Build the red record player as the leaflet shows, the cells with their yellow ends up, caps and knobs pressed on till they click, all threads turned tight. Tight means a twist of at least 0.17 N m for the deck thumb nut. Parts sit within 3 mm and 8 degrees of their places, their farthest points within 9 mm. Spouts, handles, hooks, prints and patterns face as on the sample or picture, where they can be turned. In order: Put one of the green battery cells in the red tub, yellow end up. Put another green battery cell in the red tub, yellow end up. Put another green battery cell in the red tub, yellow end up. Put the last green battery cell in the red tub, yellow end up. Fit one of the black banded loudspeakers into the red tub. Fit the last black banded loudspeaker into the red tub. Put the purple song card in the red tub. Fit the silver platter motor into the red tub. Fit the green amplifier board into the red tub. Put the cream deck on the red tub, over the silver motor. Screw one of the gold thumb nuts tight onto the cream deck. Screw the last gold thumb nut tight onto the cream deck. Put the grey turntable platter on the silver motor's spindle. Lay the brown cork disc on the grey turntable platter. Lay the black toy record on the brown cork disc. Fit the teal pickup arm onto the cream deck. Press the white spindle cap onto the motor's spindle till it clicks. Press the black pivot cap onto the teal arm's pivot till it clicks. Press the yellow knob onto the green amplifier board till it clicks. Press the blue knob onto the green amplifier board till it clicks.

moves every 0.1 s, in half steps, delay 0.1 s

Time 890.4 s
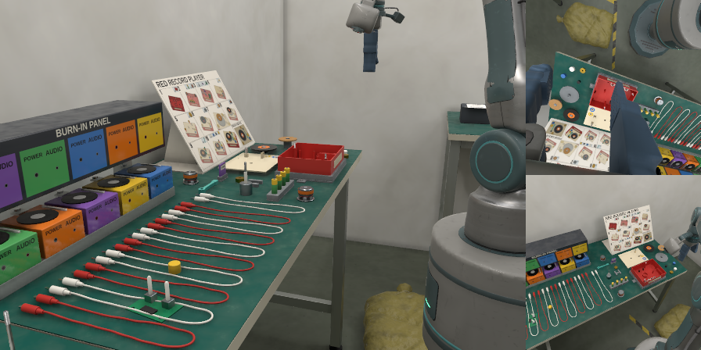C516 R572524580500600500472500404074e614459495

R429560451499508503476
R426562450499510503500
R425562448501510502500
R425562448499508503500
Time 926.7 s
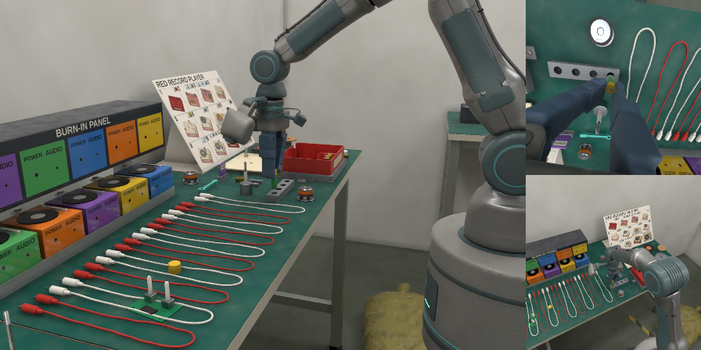C516 R502578518498600498450497413013e581467491

R511396513
R532422543
R553460574
R567488594
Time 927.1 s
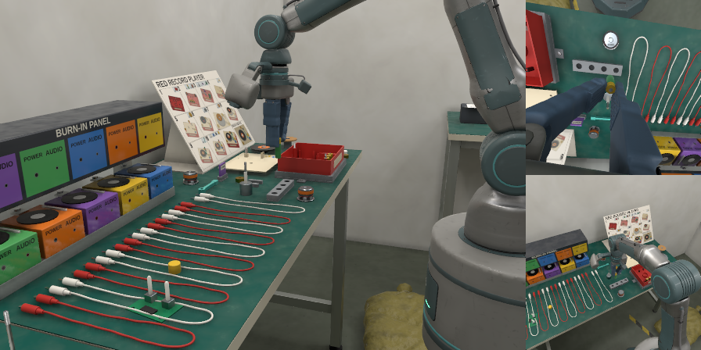C516 R506560524498600498450497413013e589464489

R570494599
R572498599
R572500599
R572500599
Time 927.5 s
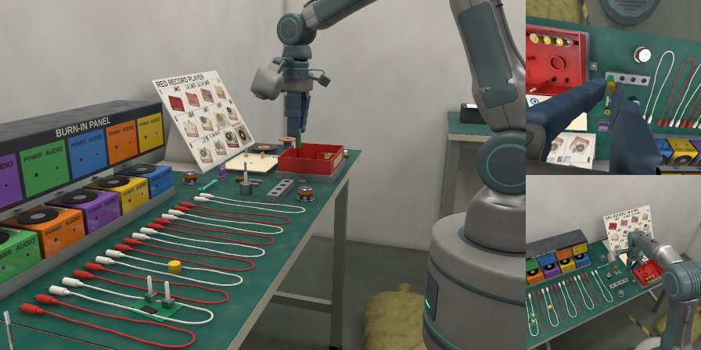C516 R520560544497600497450496414013e595463494

R571500597
R571500597
R571500597
R569504597
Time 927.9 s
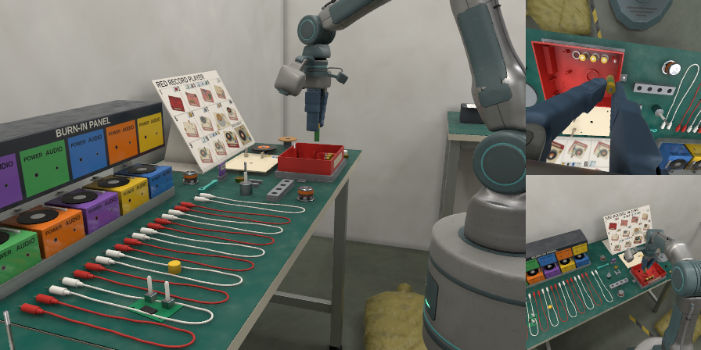C516 R534560564498600497450496413013e598463500

R566514590
R547544563
R523570532
R507572506
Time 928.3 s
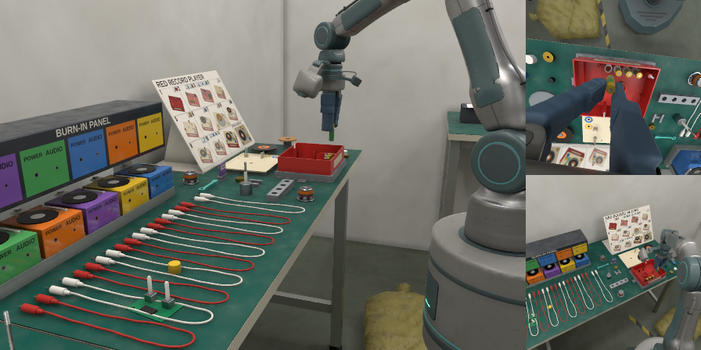C516 R546566580498600497450496414013e599466509

R502552499
R501530497
R501518497
R501508497
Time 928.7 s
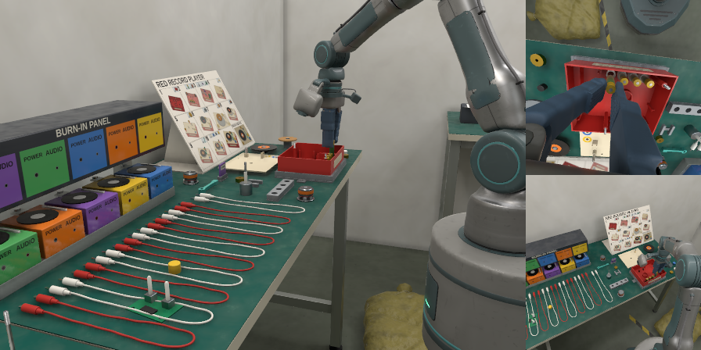C516 R546576580498600498450497413013e597468513

hold
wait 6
R503504497498500501500
R503512497
R503514497498500501500
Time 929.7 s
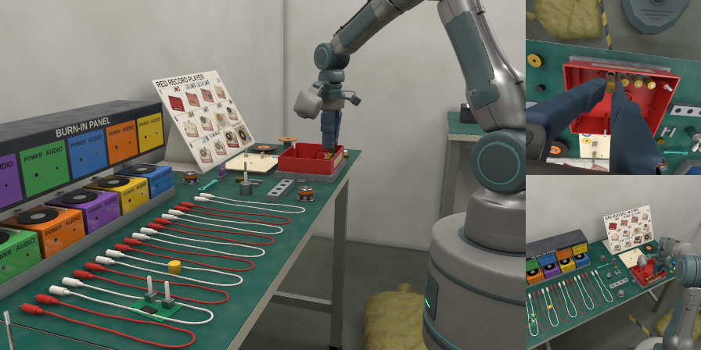C516 R546577580498600498450497413013e596468513

R501510497
R502506499
R502504499
hold
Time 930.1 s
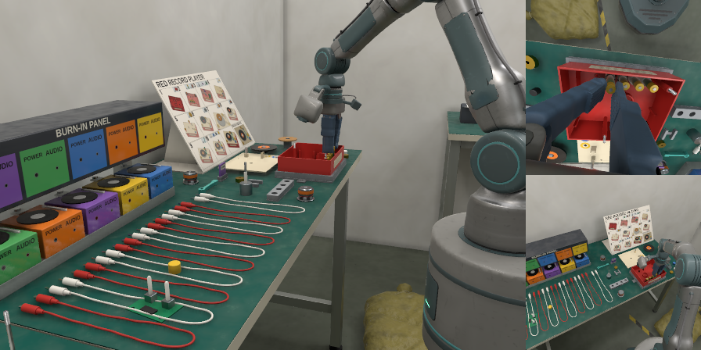C516 R546580580498600497450496414013e596469515

R501498497
R501498497
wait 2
R501502497
R501508497
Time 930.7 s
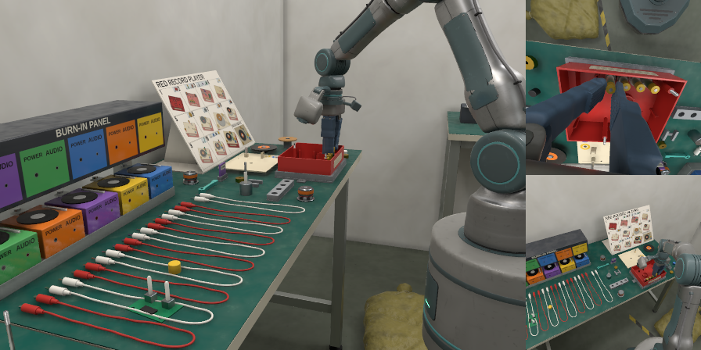C516 R546581580498600497450496414013e596469515

R501512497
R501510497
R501506497
R501504497
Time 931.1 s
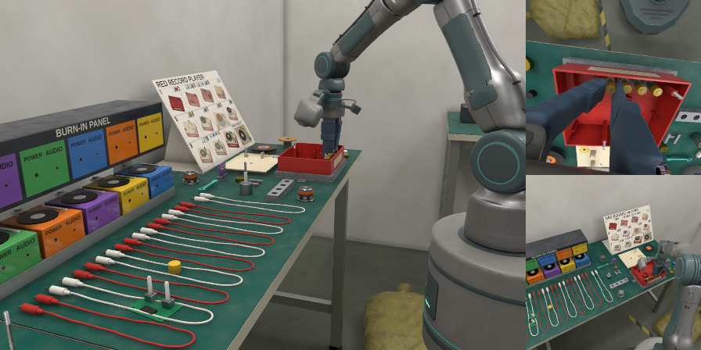C516 R546583580498600497450496414013e595470516

hold
hold
hold
R501496497500500500510
R501496497500500500505
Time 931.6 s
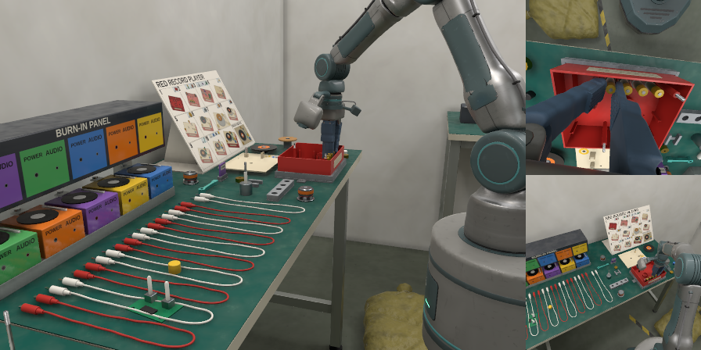C516 R546584580498600497450496414013e595470516

hold
hold
hold
hold
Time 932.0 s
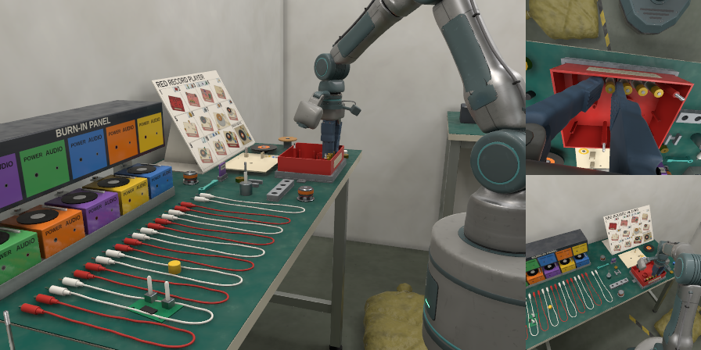C516 R546584580498600496450496414018e595470516

hold
R501498497
R501490497
R501478497
R501468497
R501468497
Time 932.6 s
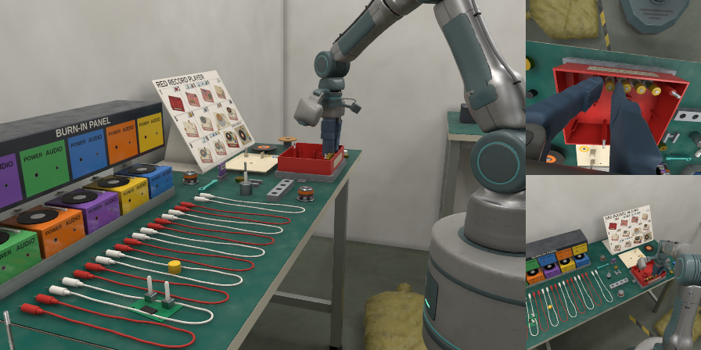C516 R546582580498600497450496414018e595470515

R501474497
hold
hold
hold
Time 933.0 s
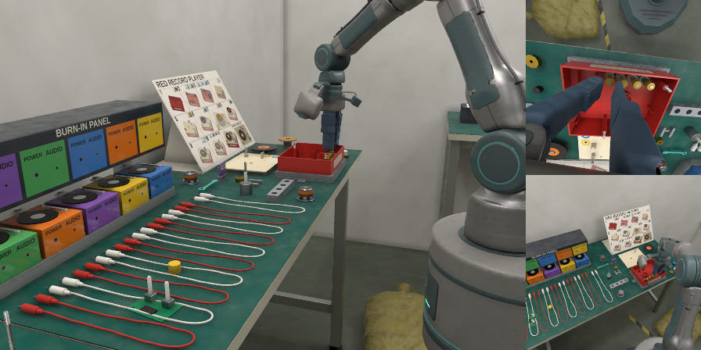C516 R546578580498600497450496414018e596469514

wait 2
R499484492499496503532
R497470482500490506500
R489462455500474515500
R479464425497460525500
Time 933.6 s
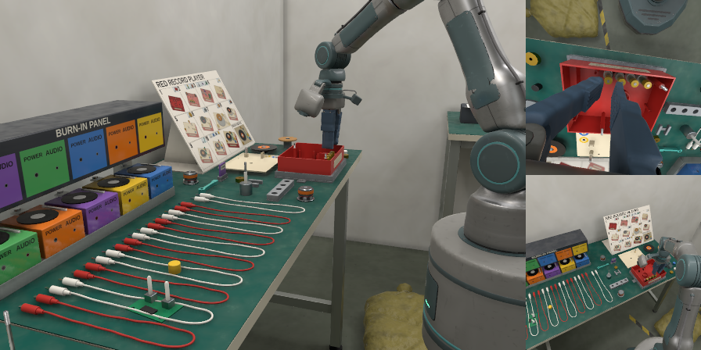C516 R546575579496600496453495412019e597467512

R472474402496446532500
R469484390497440536500
R469492383496438538500
R468494381494436539500
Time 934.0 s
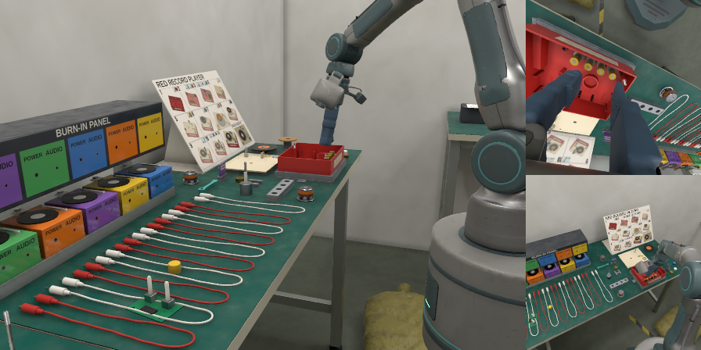C516 R540570561479597490487488402050e604462501

R469494383494436539500
R468496381494436539500
R470500381494436539500
R470508383496438538500
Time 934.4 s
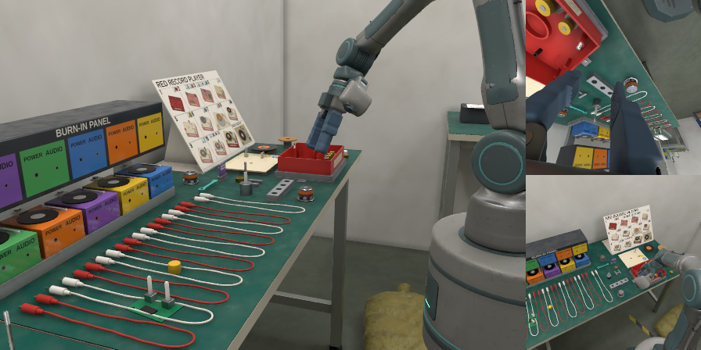C516 R534570538462589474534488407050e608459493

R476524396496444534500
R482540412496454527500
R489546446496470517500
R496542474497486508500
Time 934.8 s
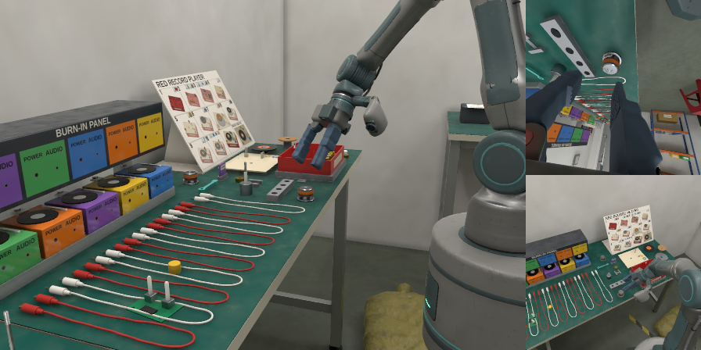C516 R528575517456579457569499428050e605460494

R499530492
R502518495
R503508497
hold
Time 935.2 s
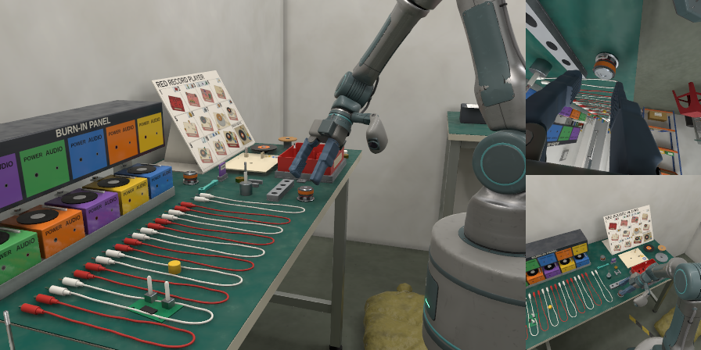C516 R527582514456577453573500432050e601462498

hold
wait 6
R500506500
R500516500
R500526500
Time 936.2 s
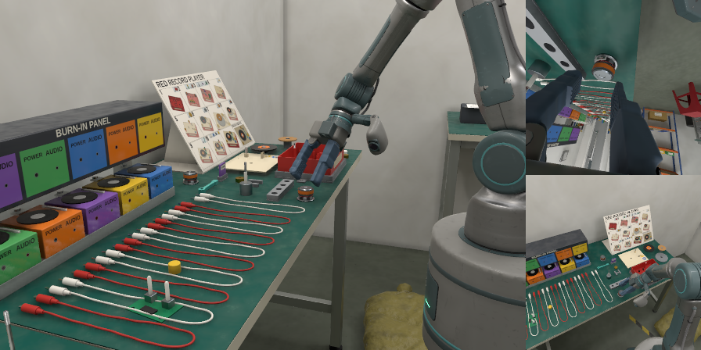C516 R527583514456577453573500432050e600462499

R499530498
R498526501
R496518501
hold
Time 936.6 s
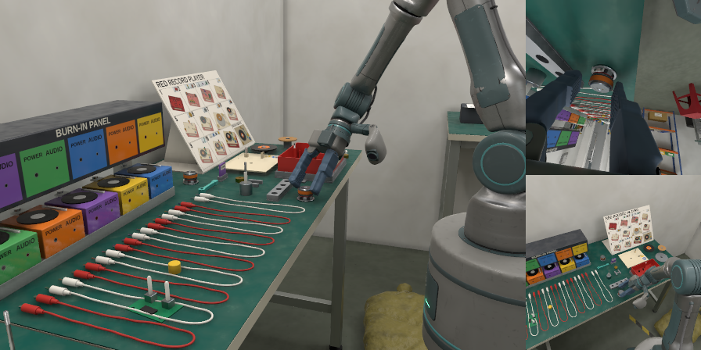C516 R527588514457577453573500432050e597464503

hold
R502498499
hold
hold
R501498497501500502460
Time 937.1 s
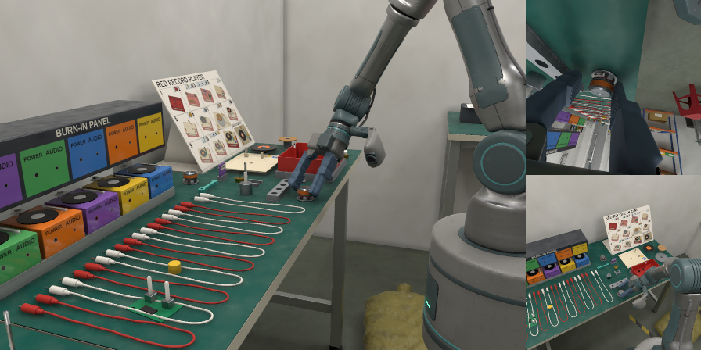C516 R527590514456577453573500432050e596465504

R501498497501500502460
R501498497500500500460
hold
R501498497500500500463
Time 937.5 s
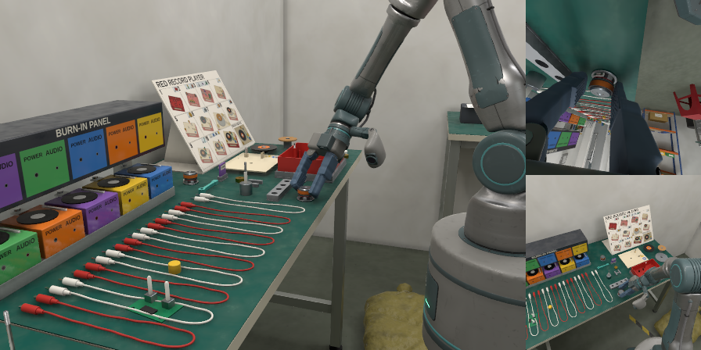C516 R527590514456577453573500432037e596465504

hold
hold
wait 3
R502484499502498499500
R502474499506498493500
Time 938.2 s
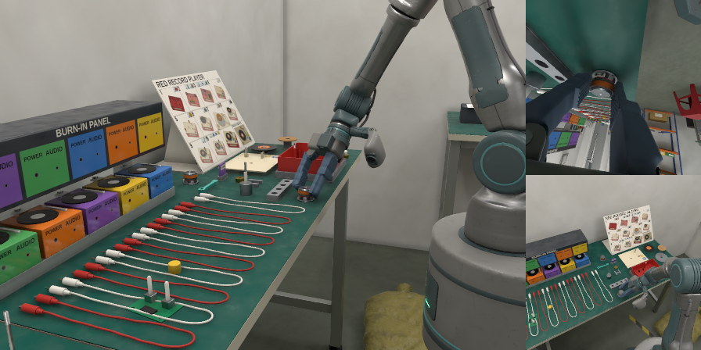C516 R527590514456577453573500432036e596465504

R502470499519496484500
R504478499532496472500
R506484500542494464500
R508490503548492457500
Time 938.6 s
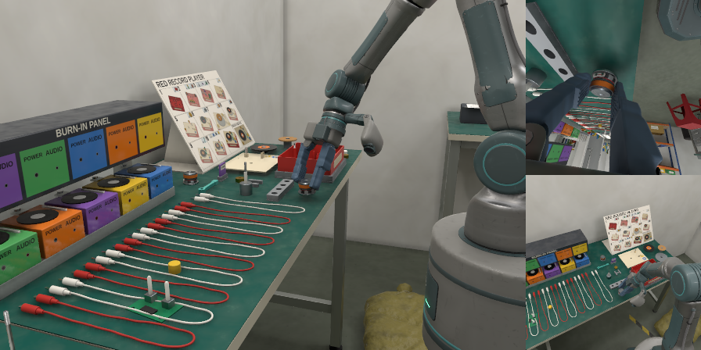C516 R527585514469588465575500434036e599462496

R507494506551492456500
R505496507551492456500
R507496506551492456500
R507496508551492454500
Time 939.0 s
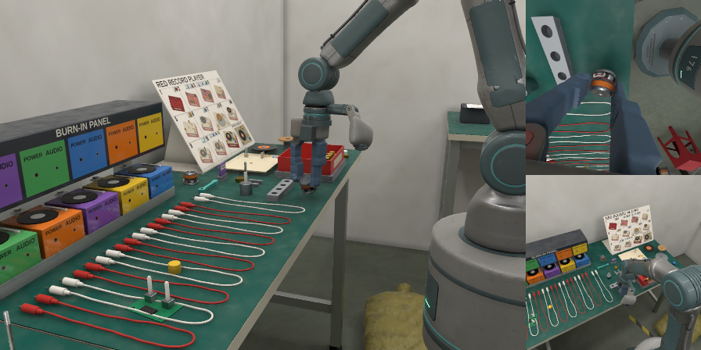C516 R528584515499600496578499438036e598461487

R507496508552492453500
R506496509553492455500
R505494507553492455500
R505494507549492457500
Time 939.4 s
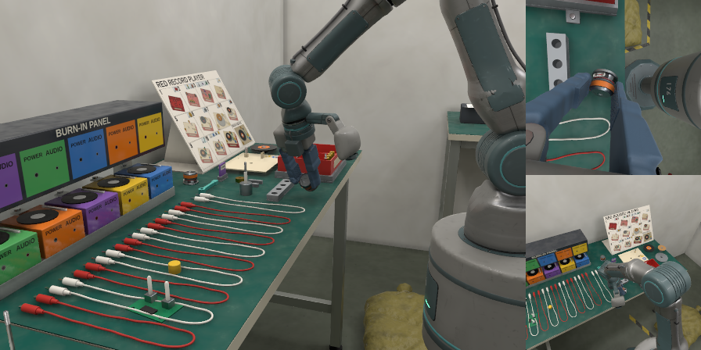C516 R529584517529590532581495441036e585465483

R504498505545494461500
R503502503539494467500
R503506501531496475500
R504508500520496481500
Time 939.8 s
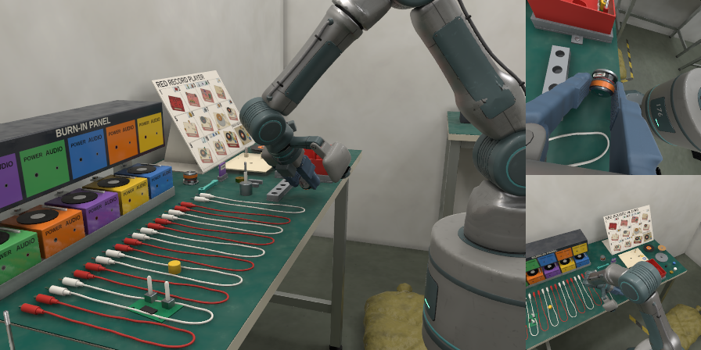C516 R529584517547569555581491442036e568474477

R503512503
R503512501
R503506501500500500500
hold
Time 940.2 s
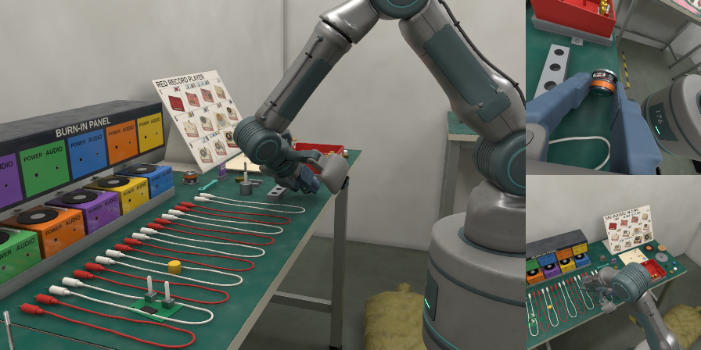C516 R529586517551559562581490443036e561478476

hold
hold
hold
R503498501
hold
hold
R503498501
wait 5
R501502502500502500500
R500508500
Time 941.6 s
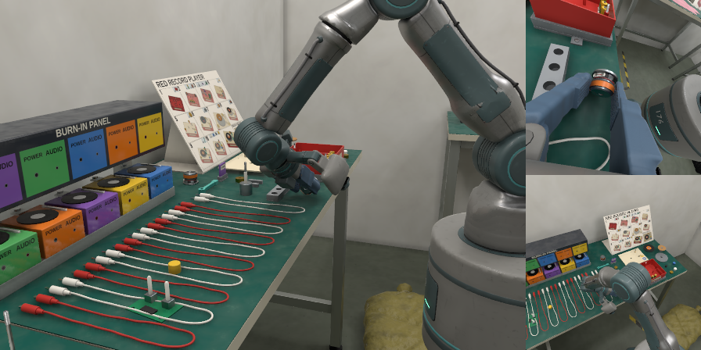C516 R529587517551559562581490443036e561479476

R502512499500502500500
R502510499
hold
hold
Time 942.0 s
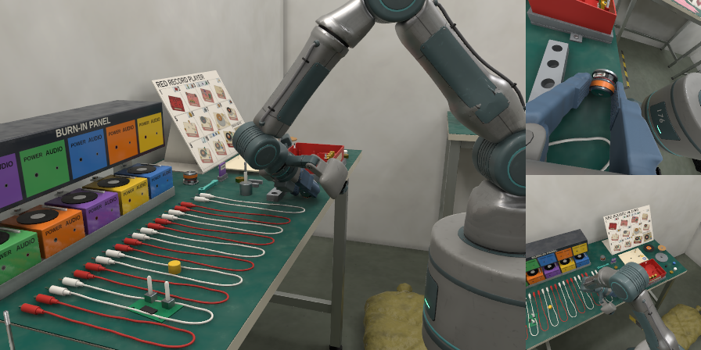C516 R529589517552559562581490442036e559480476

R503498501
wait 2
R502498499500502500510
R504498499
R504496499
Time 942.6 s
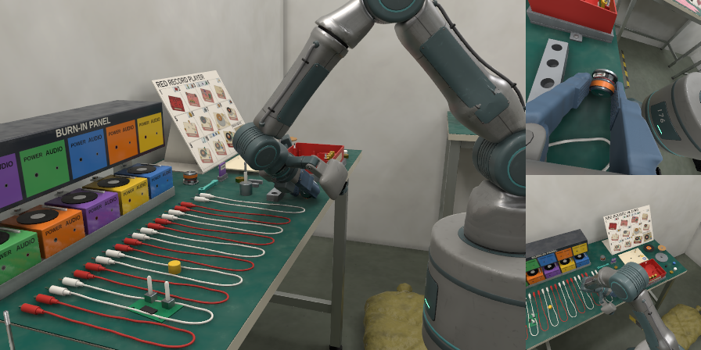C516 R529589518552559561580490441036e559480476

R504494499498500501500
R504496499491500506500
R503498497483500511500
R503496497469502519500
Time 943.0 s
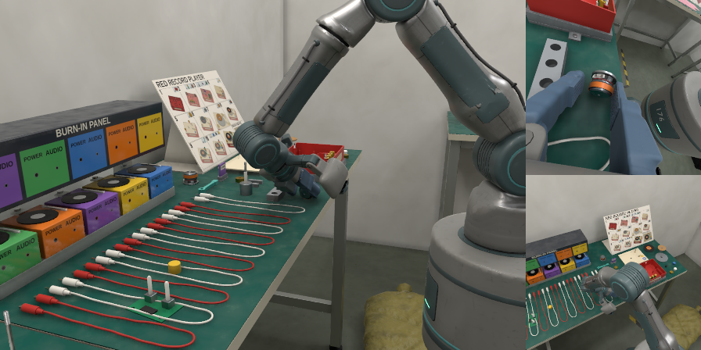C516 R529589517552561560580489441046e560479476

R500496496457506526500
R500496496446508532500
R500496494442510534500
R498496494444510533500
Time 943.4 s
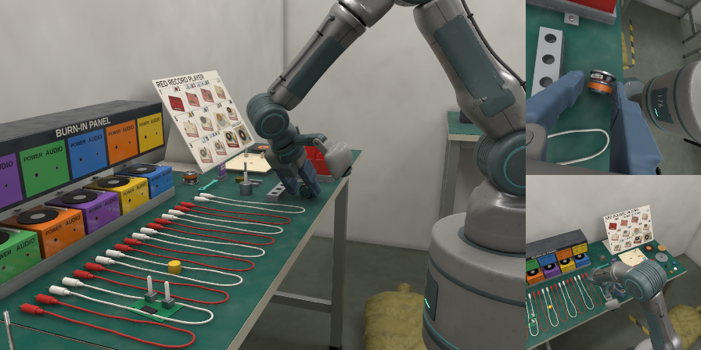C516 R529589516542582539581486442046e572471482

R499496496452510530500
R497496497464508523500
R499496498474506517500
R499498498485504510500
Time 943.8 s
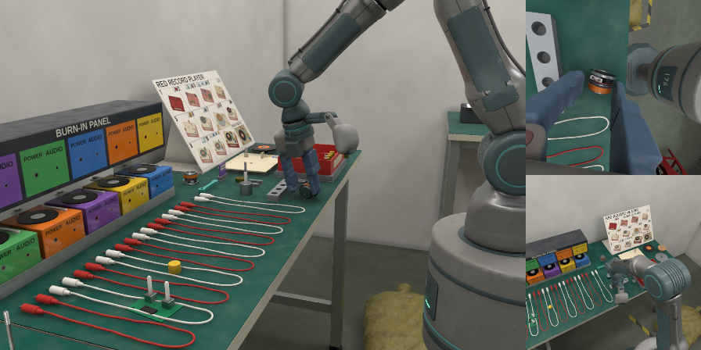C516 R529588516524597506580483442046e583466488

R501498497491502506500
R501498497
R502498499498500501500
hold
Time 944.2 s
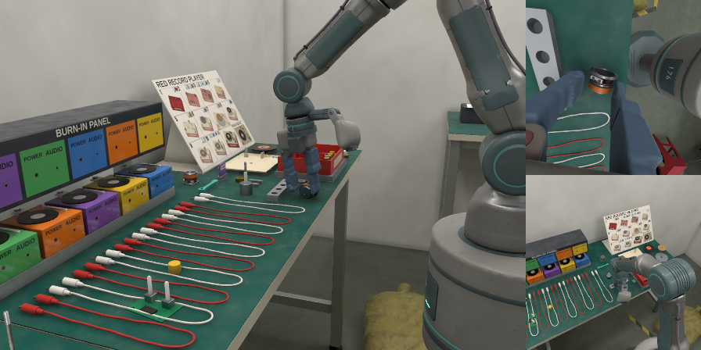C516 R529588515519598498580483443046e585465490

hold
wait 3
R501498497
hold
hold
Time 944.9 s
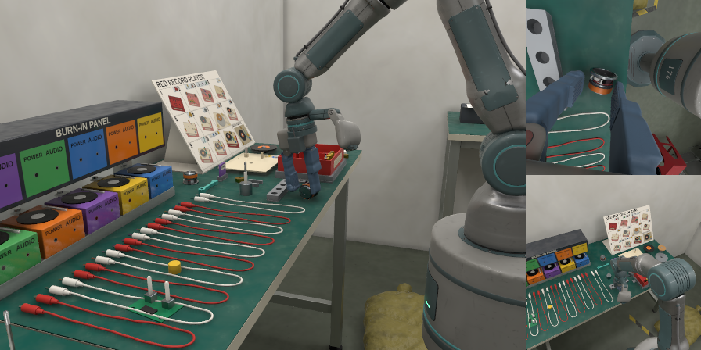C516 R529588515519598497580483442046e585465490

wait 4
R500500500501502504500
R499504503505502507500
hold
hold
